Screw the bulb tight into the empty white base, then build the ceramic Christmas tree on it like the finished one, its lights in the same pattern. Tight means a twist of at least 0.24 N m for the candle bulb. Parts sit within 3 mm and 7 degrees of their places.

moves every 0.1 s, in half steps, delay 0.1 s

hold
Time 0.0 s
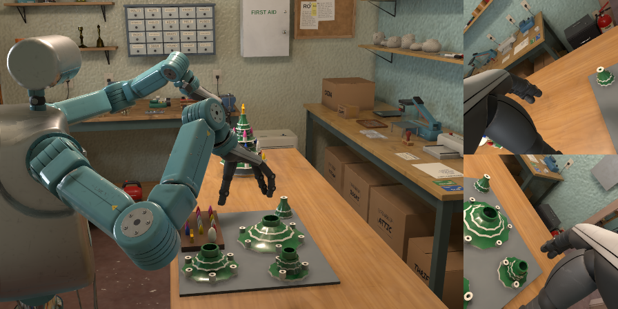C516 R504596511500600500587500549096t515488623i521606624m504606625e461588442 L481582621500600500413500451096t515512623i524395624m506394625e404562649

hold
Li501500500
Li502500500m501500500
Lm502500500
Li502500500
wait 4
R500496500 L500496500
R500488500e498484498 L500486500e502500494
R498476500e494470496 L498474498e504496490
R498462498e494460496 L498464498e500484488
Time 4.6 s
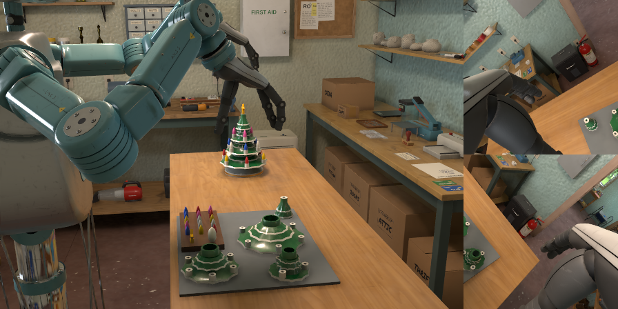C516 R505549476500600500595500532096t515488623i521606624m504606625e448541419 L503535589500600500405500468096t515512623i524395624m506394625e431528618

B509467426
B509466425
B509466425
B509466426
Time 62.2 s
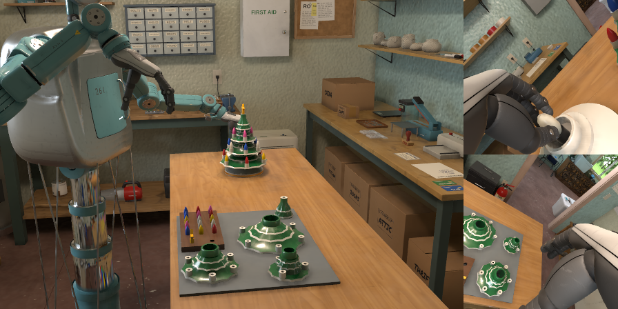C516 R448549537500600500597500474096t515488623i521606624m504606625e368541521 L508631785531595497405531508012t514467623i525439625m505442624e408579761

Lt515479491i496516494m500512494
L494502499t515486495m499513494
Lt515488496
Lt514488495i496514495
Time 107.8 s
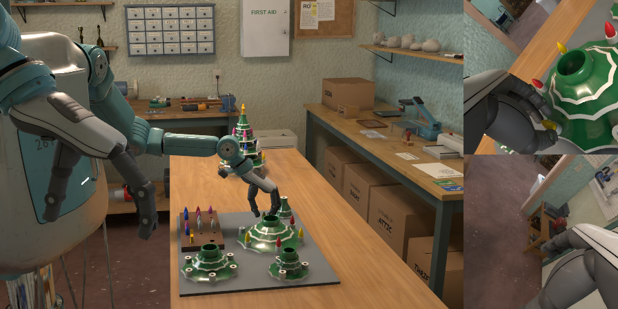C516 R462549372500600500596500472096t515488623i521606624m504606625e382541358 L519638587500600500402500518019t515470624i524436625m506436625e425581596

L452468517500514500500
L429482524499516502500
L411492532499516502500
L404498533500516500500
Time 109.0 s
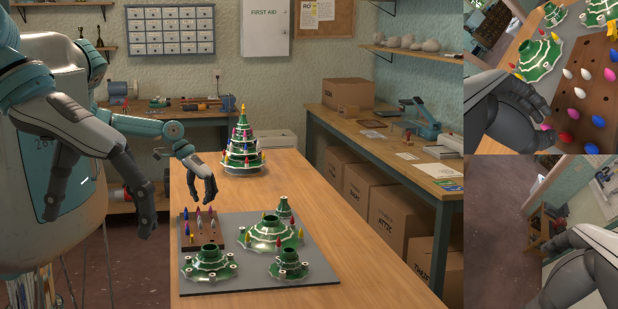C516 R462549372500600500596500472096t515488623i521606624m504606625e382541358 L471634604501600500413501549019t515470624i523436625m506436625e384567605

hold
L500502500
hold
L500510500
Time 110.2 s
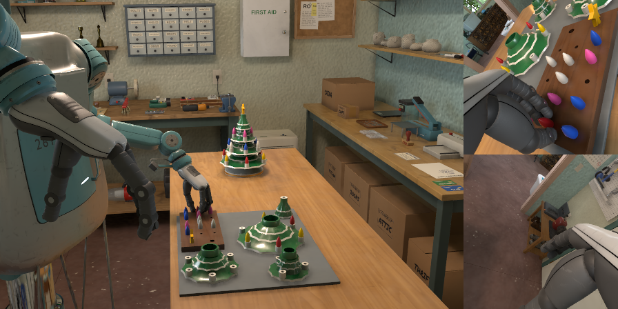C516 R462549372500600500596500472096t515488623i521606624m504606625e382541358 L469643605500600500414500551012t515467624i523440625m506440625e385570603

Lt500497500i500504500m500505500
Lt500495500i500505500m500499500
Lt500494500i500499500
Lt500495499i500502499m500503499
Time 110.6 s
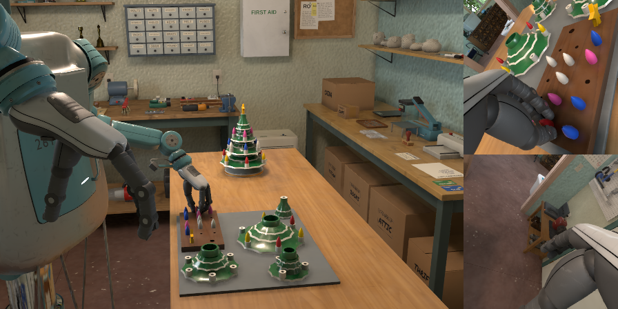C516 R462549372500600500596500472096t515488623i521606624m504606625e382541358 L469642605500600500414500551007t515465625i524443626m506442626e385570603

Lt501491497i499504498m500507498
Lt501490496i499507498m500508497
Lt501493497i499506498m500506497
L500492500
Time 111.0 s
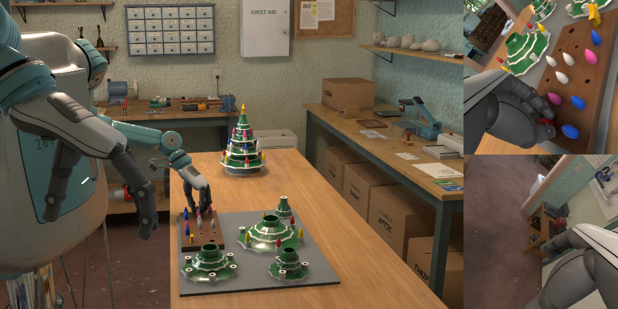C516 R462549372500600500596500472096t515488623i521606624m504606625e382541358 L469643605500600500414500551005t515463624i524443625m507444625e385570603

L500476500
L503464497500510500500i499504498m499504498
L514462488500528500500
L531466474500544500500
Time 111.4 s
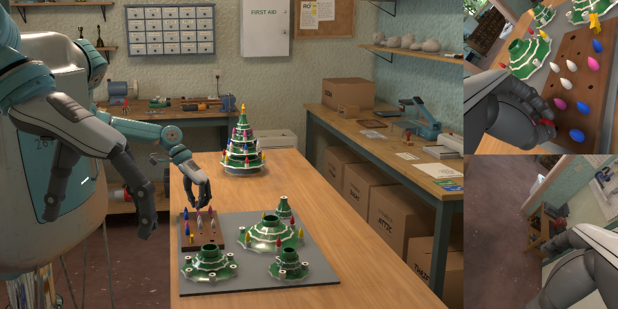C516 R462549372500600500596500472096t515488623i521606624m504606625e382541358 L470637604500600500417500555005t515464624i524444625m506444625e385568604

L548474457500556500500
L563482444500562500500
L575488434500564500500
L579494431500562500500
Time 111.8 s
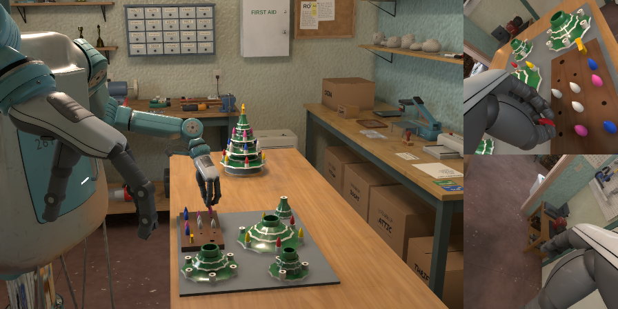C516 R462549372500600500596500472096t515488623i521606624m504606625e382541358 L481632594500600500446500584004t515464624i524444625m506444625e399566610

L576500432500560500500t501490497i498505499e628498491
L569504438500558500500t501488496i498506498m500505498e623502476
L562508446500560500500
L555512452500558500500
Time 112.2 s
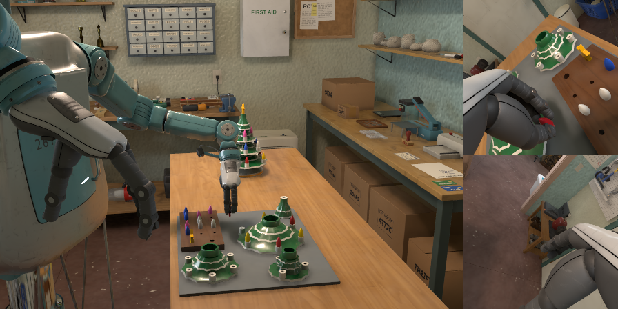C516 R462549372500600500596500472096t515488623i521606624m504606625e382541358 L496633581500600500488499599004t515463624i524443625m506444625e426566608

L539518464498546499500
L524518480498530499500i499507498
L510512491500514500500t501490497
Lt501493498i499505498m500503499
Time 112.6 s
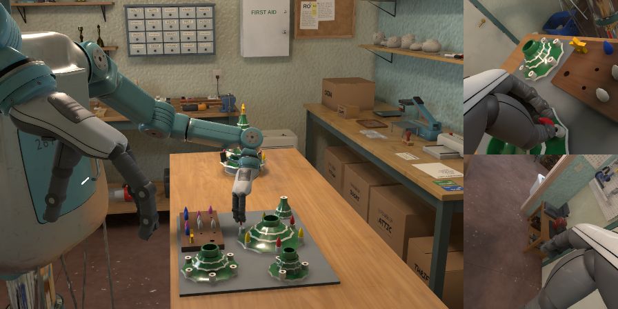C516 R462549372500600500596500472096t515488623i521606624m504606625e382541358 L503636574500600499518501598004t515463624i524443625m506444625e443570597

hold
hold
L501500498
L501504498499500502500
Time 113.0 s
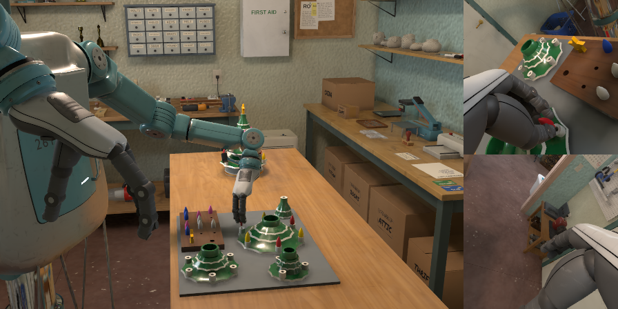C516 R462549372500600500596500472096t515488623i521606624m504606625e382541358 L503637574500600500518500598004t515463624i524443625m506444625e444570596

L501510498500500504500
L501512498
L500512500
L501510503
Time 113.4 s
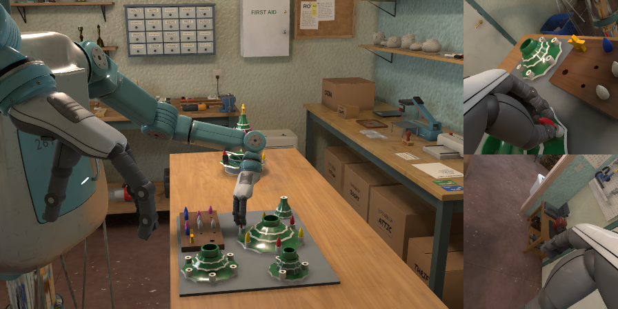C516 R462549372500600500596500472096t515488623i521606624m504606625e382541358 L503639574497600500518500598004t515463624i524444625m506444625e446570595

L500500500t501491497i498505498m500504498
Li498506498
L500500500
Li499506498
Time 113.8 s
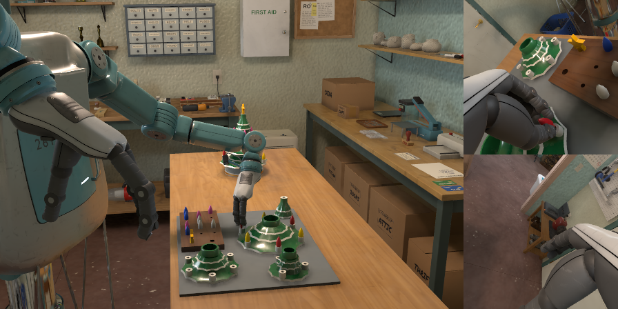C516 R462549372500600500596500472096t515488623i521606624m504606625e382541358 L503639574498600500518500598004t515463624i523443625m506445625e446571595

hold
hold
L501494503t501493498i499505498m500503499
L499490502
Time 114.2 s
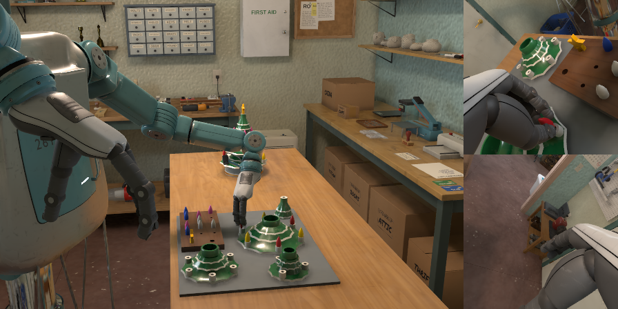C516 R462549372500600500596500472096t515488623i521606624m504606625e382541358 L503638574498600500518500598004t515463624i524443625m506445625e446571595

L500492500
hold
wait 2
L500502500
L502504501
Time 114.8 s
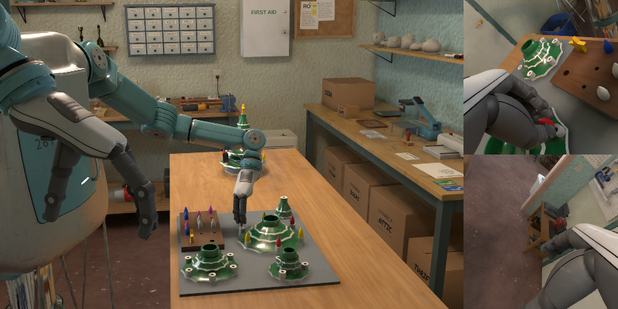C516 R462549372500600500596500472096t515488623i521606624m504606625e382541358 L503637574498600500518500598004t515463624i524443625m506444625e446570595

L504508502
L502510501
L500512500
L500512500503500499500
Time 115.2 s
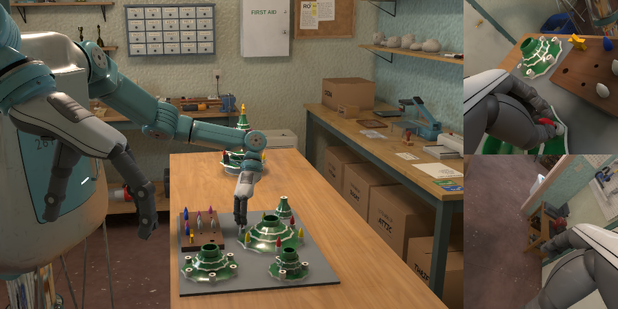C516 R462549372500600500596500472096t515488623i521606624m504606625e382541358 L504639574498600500518500598004t515463624i524443625m506444625e446570594

L500510500
L500510500500500500500
L500508500
L500504500
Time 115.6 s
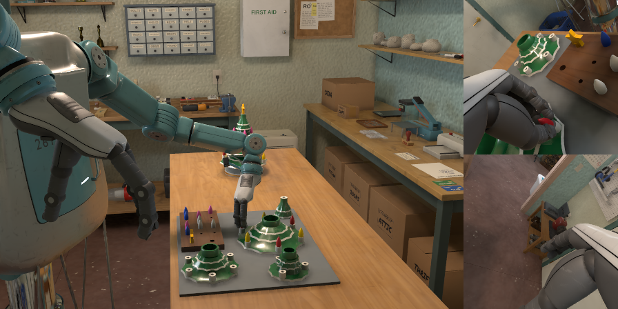C516 R462549372500600500596500472096t515488623i521606624m504606625e382541358 L504641574498600501518499598004t515463624i524443625m506444625e447571593

hold
hold
Lt500496499i499503499m500501499
Lt499500500i500501500m500501500
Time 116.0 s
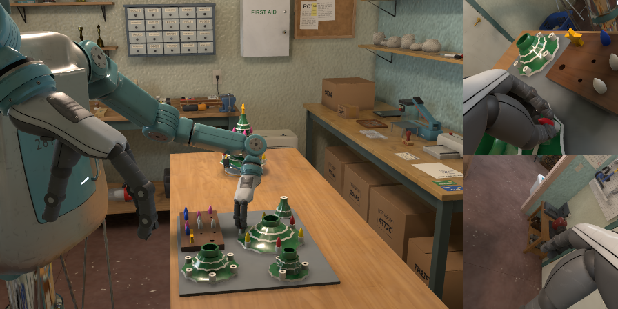C516 R462549372500600500596500472096t515488623i521606624m504606625e382541358 L504641574498600501518500598004t515463624i524443625m506445625e447571593

Lt500501500i500499500m500499500
Lt500502500i500498500m500498500
Lt500502500i500497500m500497500
Lt500503500i500497500m500496500
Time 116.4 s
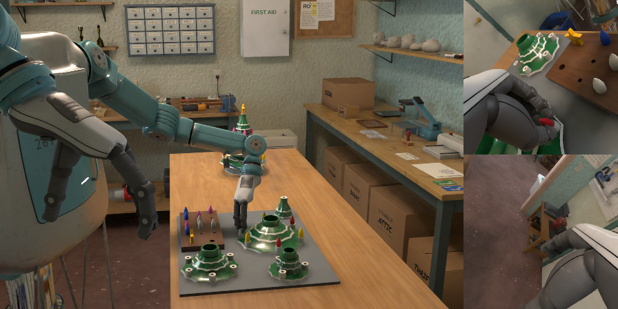C516 R462549372500600500596500472096t515488623i521606624m504606625e382541358 L504641574498600501518500598008t515466624i524442625m506443625e447571593

Lt500504500i500495500m500492501
Lt500504500m500491501
Lm500495500
Lm500499500
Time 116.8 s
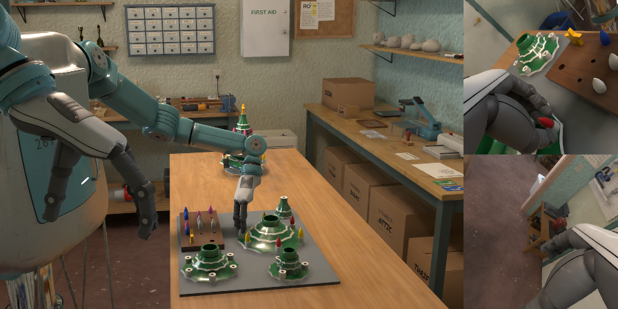C516 R462549372500600500596500472096t515488623i521606624m504606625e382541358 L504641574498600501518500598019t515470624i524437625m506435625e447571593

L500488500
L500464500
L493452501500506500500
L480456502500516500500
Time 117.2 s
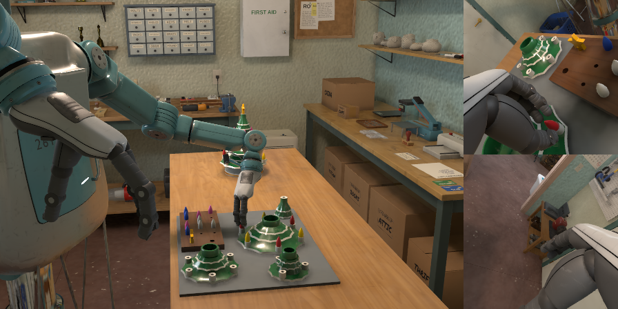C516 R462549372500600500596500472096t515488623i521606624m504606625e382541358 L504637574498600501519499598020t515470624i524436625m506435625e446570595

L456470506498528499500
L429486509498536499500
L406502513498540499500
L395512512498542499500
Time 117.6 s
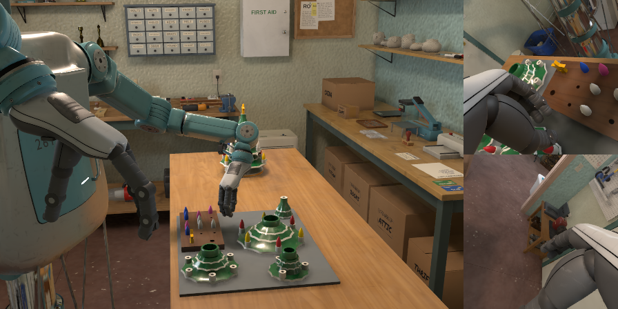C516 R462549372500600500596500472096t515488623i521606624m504606625e382541358 L492631576499600501539500592020t515470624i524436625m506435625e440567602

L407516511498540499500
L432516508498534499500
L459510505498524499500
L484504502499512502500
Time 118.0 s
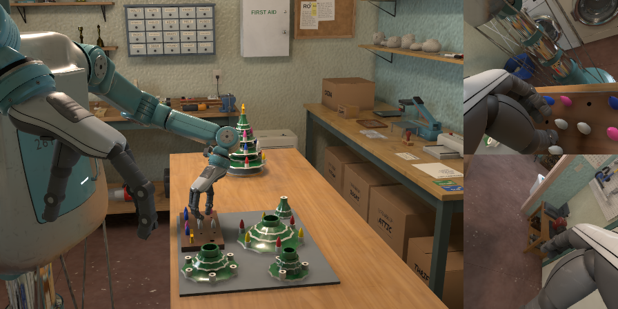C516 R462549372500600500596500472096t515488623i521606624m504606625e382541358 L475635578501600500563500578020t515470624i524436625m506435625e429563609

hold
hold
L500516500
L499532502
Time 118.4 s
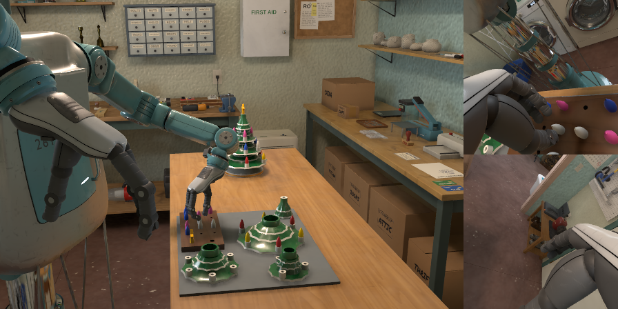C516 R462549372500600500596500472096t515488623i521606624m504606625e382541358 L474635578500600500565500576020t515470624i524436625m506435625e429563609

L499538502
L500532500t500497500i500502500m501503500
L500520500t500495500i500504500m501505500
L500506500501500498500m500505500
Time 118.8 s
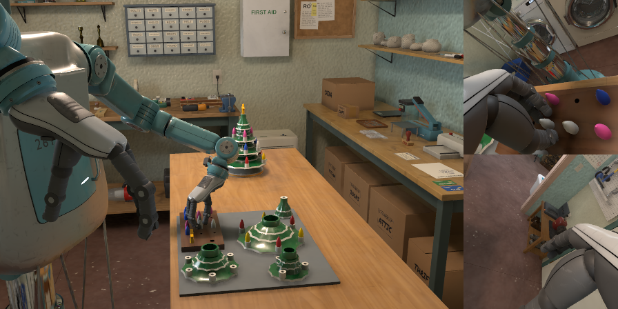C516 R462549372500600500596500472096t515488623i521606624m504606625e382541358 L474642578500600500565501576017t515469624i524437625m506437625e430567607

L500500500t500496500i500504500m500505500
Lt500496500i500504500m500505500
Lt500496500i500504500m500505500
Lt500501500i500505500m500500499
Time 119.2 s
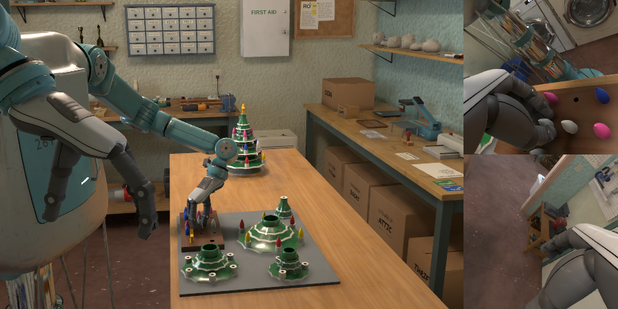C516 R462549372500600500596500472096t515488623i521606624m504606625e382541358 L474642578500600500565500576008t515465625i524442625m507442626e429567606

Lt500501500i500505500
Lt500496499i499500500m500503499
Lt501490498i499501499m500506499
L502498501t501488496i499502498m499507498
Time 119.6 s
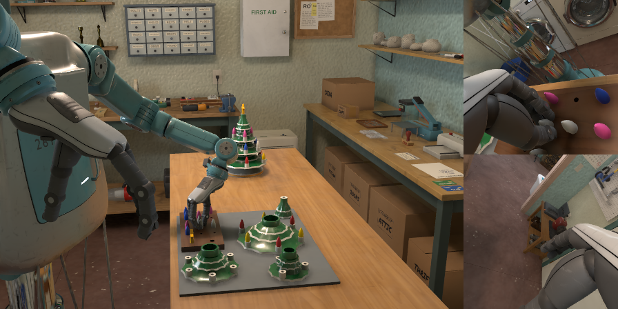C516 R462549372500600500596500472096t515488623i521606624m504606625e382541358 L473642578500600500565500576006t515465625i524444626m507442626e429567607

L500484500t501490497
L501468498i499504498
L502456484500502500500
L506450466500506500500i499504499
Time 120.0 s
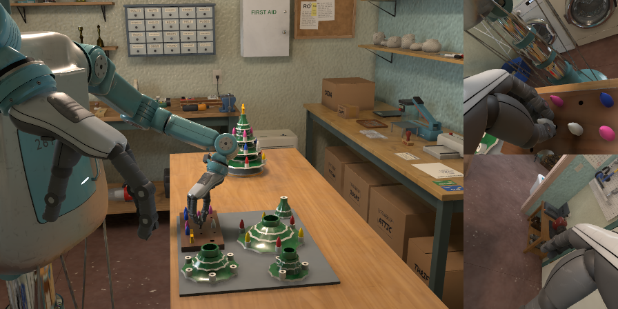C516 R462549372500600500596500472096t515488623i521606624m504606625e382541358 L474638578501600500565500576004t516463624i524444625m506443626e429565608

L510448430499508502500
L517452398499508502500
L520460380500508500500
L521470372500508500500t500490497m500507497
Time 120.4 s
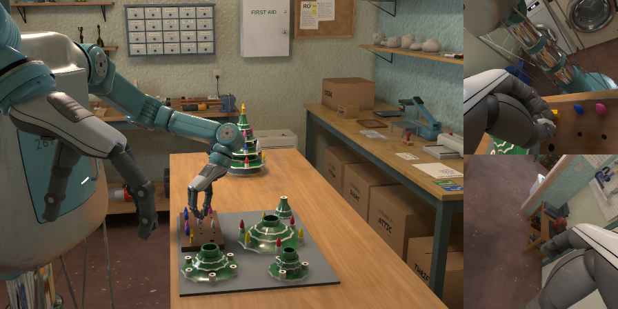C516 R462549372500600500596500472096t515488623i521606624m504606625e382541358 L476627561500600500569500572004t516463624i524444625m506443626e433566606

L522480370500506500500t500492497
L523488369498506499500t500490497
L522500370498508499500t500489496i499505498
L521514372500508500500t500487496m500508497
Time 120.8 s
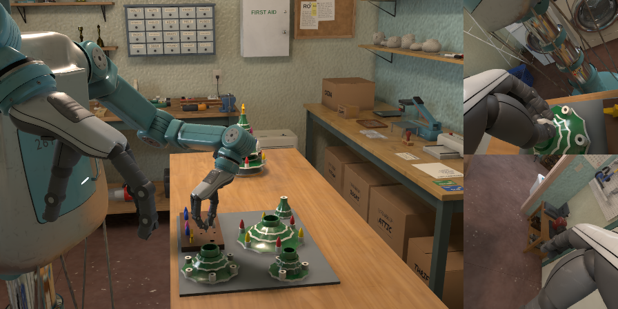C516 R462549372500600500596500472096t515488623i521606624m504606625e382541358 L481624533500600500573500569004t515463624i524444625m506443626e444575591

L517530388500508500500
L513544412498508499500t500488496
L507552447m499508496
L505550474498502499500
